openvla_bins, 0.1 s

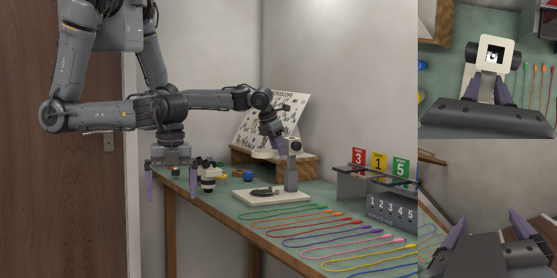R -91 133 1269, 0 99 16, -99 3 -15, 94. L 261 41 1927, 35 90 27, 35 15 -93, 32. Base. Camera 528, 0 -99 -16

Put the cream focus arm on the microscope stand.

128 128 128 128 128 128 255 128 137 130 128 128 128 1 128 128 128
